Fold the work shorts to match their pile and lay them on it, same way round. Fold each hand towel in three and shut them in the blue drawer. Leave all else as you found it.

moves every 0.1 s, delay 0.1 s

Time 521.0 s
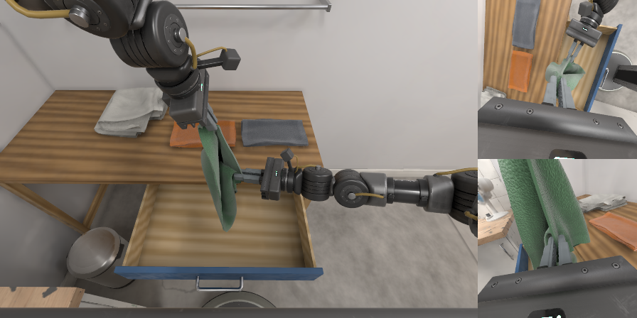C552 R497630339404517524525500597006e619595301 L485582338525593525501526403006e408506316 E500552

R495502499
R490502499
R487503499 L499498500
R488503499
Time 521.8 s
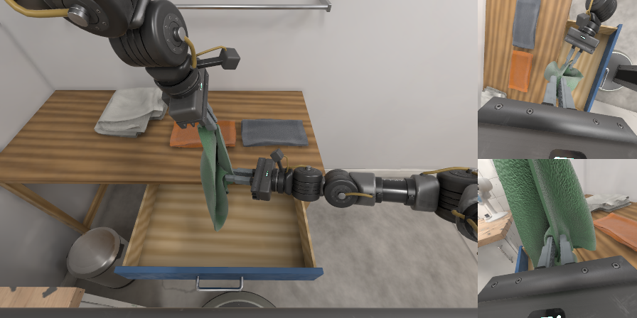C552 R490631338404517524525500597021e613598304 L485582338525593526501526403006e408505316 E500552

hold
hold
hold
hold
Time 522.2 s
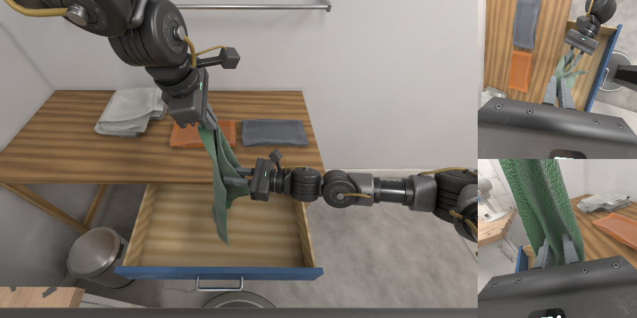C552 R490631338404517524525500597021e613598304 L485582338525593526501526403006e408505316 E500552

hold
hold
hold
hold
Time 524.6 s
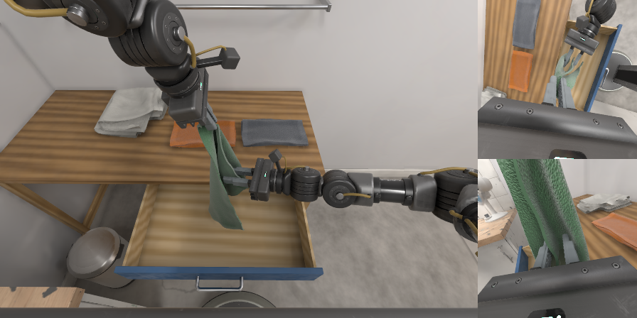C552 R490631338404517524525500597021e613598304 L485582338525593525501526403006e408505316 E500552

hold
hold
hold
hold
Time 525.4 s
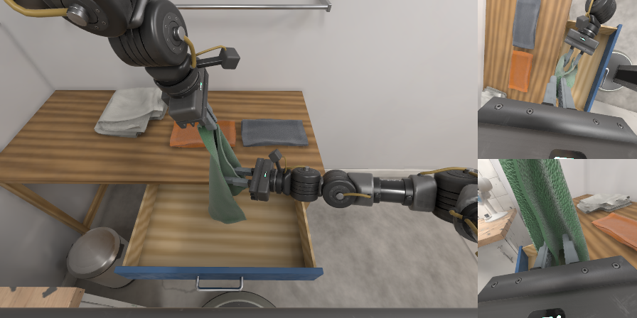C552 R490631338404517524525500597021e613598304 L485582338525593525501526403006e408505316 E500552

hold
hold
hold
hold
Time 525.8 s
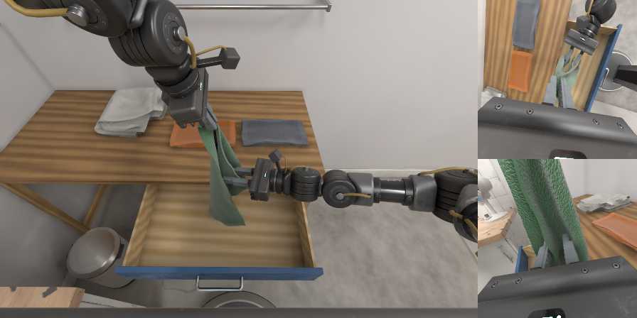C552 R490631338404517524525500597021e613598304 L485582338525593525501526403006e408505316 E500552

hold
hold
hold
hold
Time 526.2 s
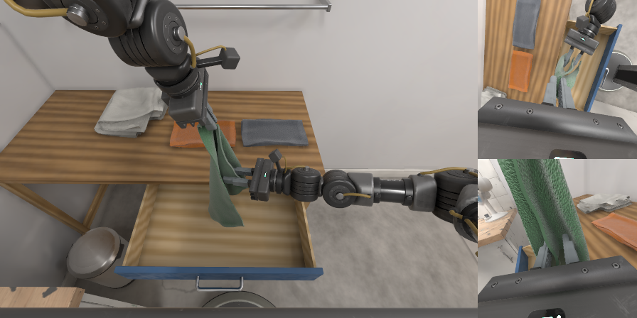C552 R490631338404517524525500597021e613598304 L485582338525593525501526403006e408505316 E500552

hold
hold
hold
hold
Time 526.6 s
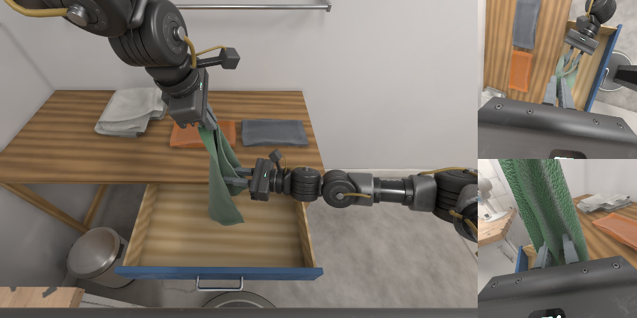C552 R490631338404517524525500597021e613598304 L485582338525593525501526403006e408505316 E500552

hold
hold
hold
hold
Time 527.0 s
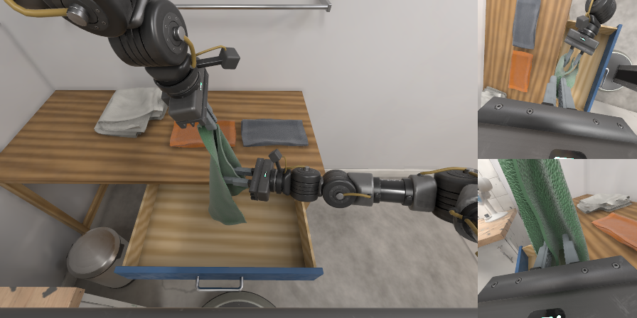C552 R490631338404517524525500597021e613598304 L485582338525593525501526403006e408505316 E500552

hold
hold
hold
hold
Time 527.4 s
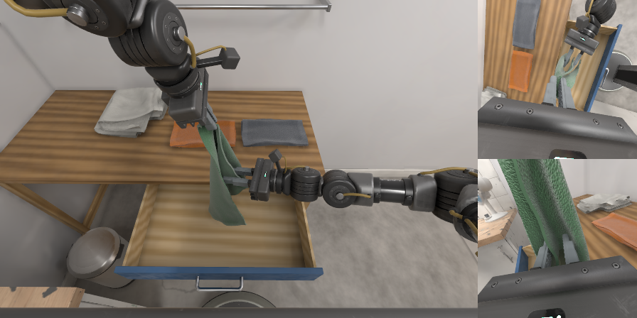C552 R490631338404517524525500597021e613598304 L485582338525593525501526403006e408505316 E500552

hold
hold
hold
hold
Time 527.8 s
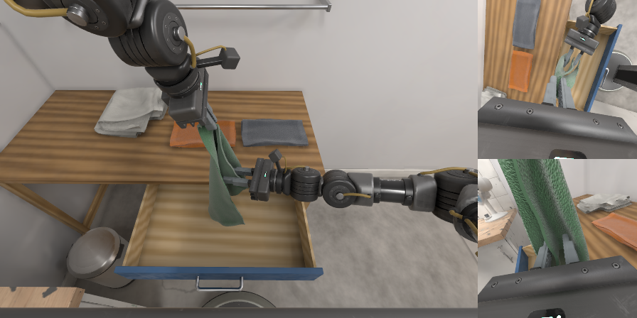C552 R490631338404517524525500597021e613598304 L485582338525593525501526403006e408505316 E500552

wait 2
R501501500
R502503499
R504506499
R505508499
R506508499
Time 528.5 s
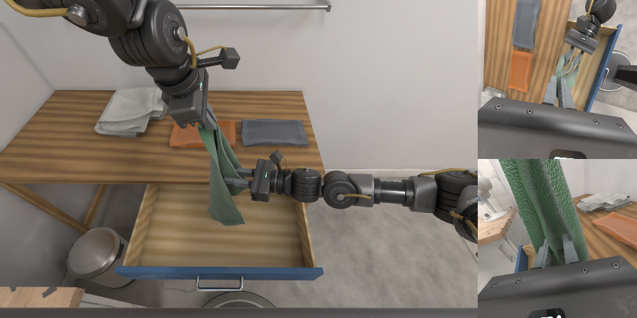C552 R491632338404517524525500597021e614599303 L485582338525593525501526403006e408505316 E500552

R506508498
R506509498
R505509498e502500498
R504507498
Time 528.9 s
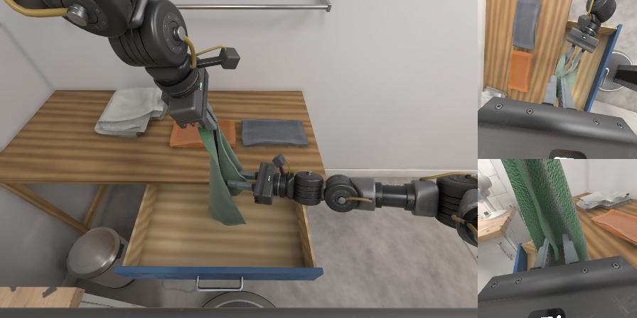C552 R493636337404517524525500597021e615600301 L485582338525593525501526403006e408505316 E500552

R503504499
R502503500 L500500500
hold
hold
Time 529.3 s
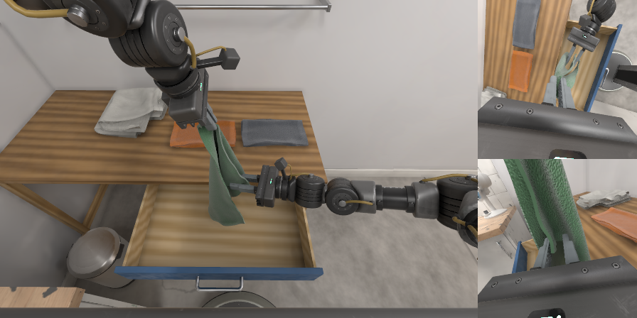C552 R494638337404517524525500597021e615600301 L485582338525593525501526403006e408506316 E500552

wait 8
R505501499
R509503498
R511505497
R510505496
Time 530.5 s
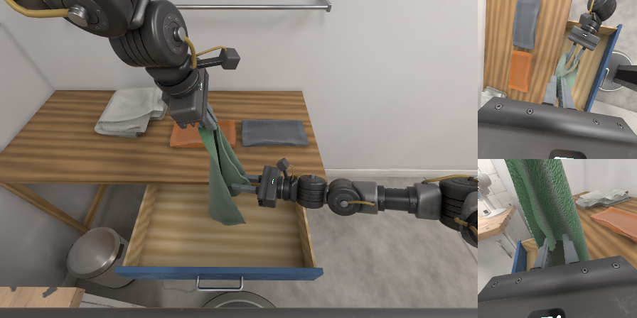C552 R496638337404517524525500597021e617600299 L485582338525593525501526403006e408506316 E500552

R511505497
R510505497
R506503498
hold
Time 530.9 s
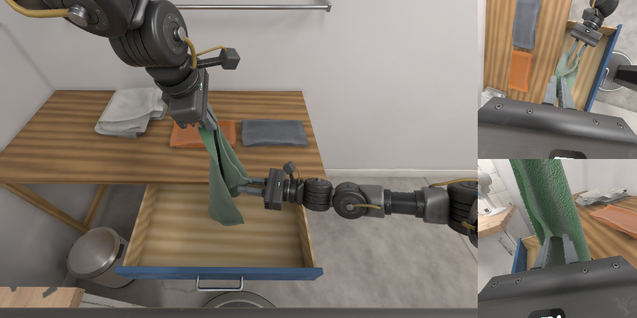C552 R500640336404517524525500597021e619600297 L485582338525593525501526403006e408506316 E500552

hold
R500500500
hold
hold
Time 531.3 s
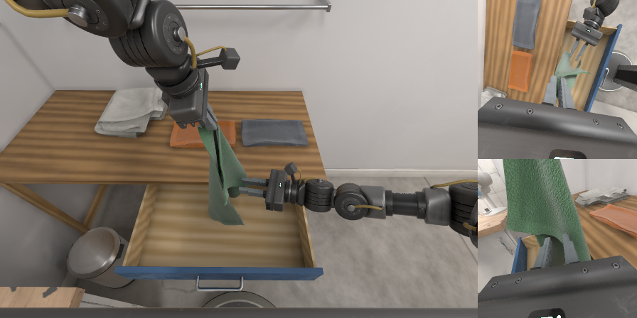C552 R501640336404517524525500597021e620600297 L485582338525593525501526403006e408506316 E500552

hold
hold
hold
hold
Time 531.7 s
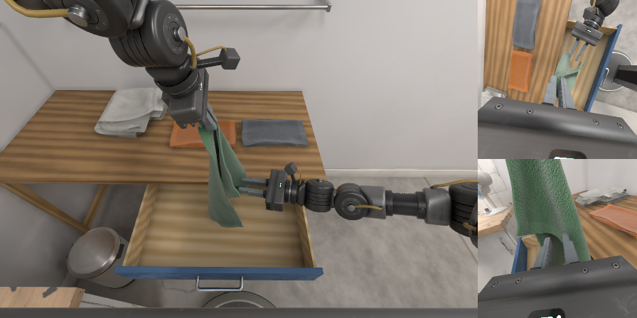C552 R501640336404517524525500597021e619600297 L485582338525593525501526403006e408506316 E500552

hold
hold
hold
hold
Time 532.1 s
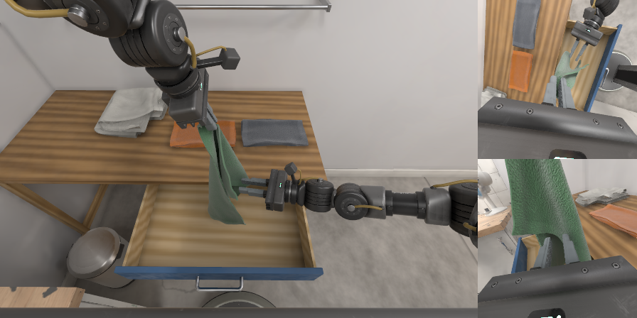C552 R501640336404517524525500597021e620600297 L485582338525593525501526403006e408506316 E500552

hold
hold
hold
hold
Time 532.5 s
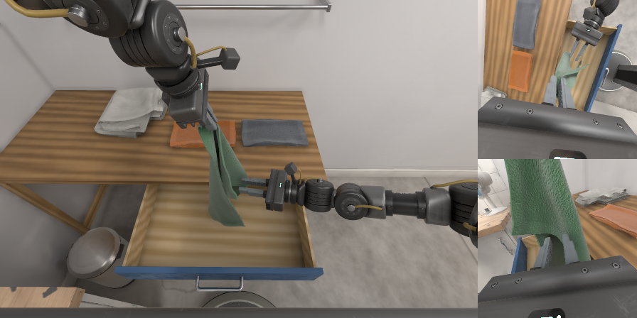C552 R501640336404517524525500597021e620600297 L485582338525593525501526403006e408506316 E500552

hold
hold
hold
hold
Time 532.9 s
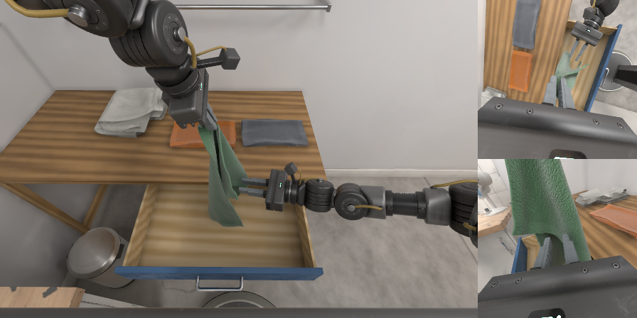C552 R501640336404517524525500597021e620600297 L485582338525593525501526403006e408506316 E500552

hold
hold
hold
hold
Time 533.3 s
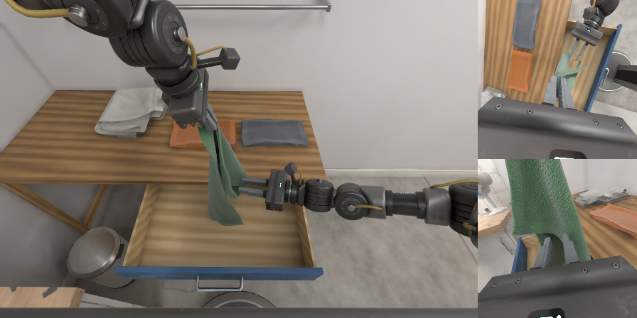C552 R501640336404517524525500597021e620600297 L485582338525593525501526403006e408506316 E500552

hold
hold
hold
hold
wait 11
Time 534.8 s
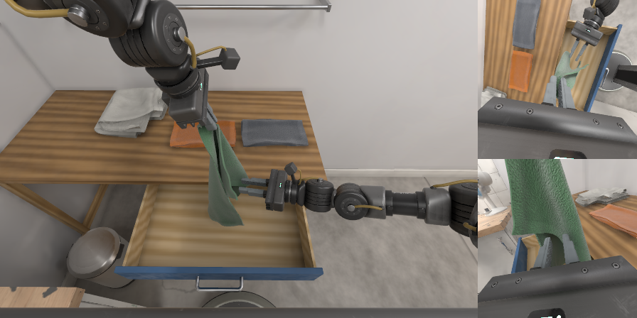C552 R501640336404517524525500597021e620600297 L485582338525593525501526403006e408506316 E500552

hold
hold
R507497497499503499500
R515495495499505498504
R523491490499508497500
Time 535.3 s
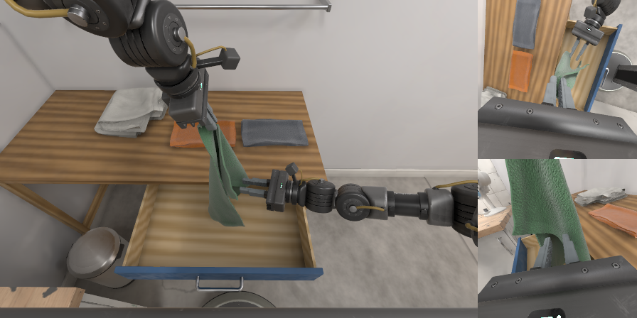C552 R503640335406519527528500596025e623599295 L485582338526593525501526403006e408506316 E500552

R525488487499510497500
R523487484498512496500
R516487484498512496504
R508487484498512496500e509501487
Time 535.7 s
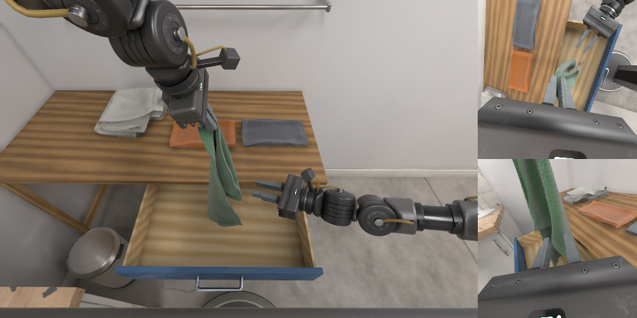C552 R512635329412524541542500591029e631597287 L485582338525593525501526403006e408506316 E500552

R502487483498513496500e502508490
R497488481497514496500e494517491
R492488479497514496504
R487488478497514495500
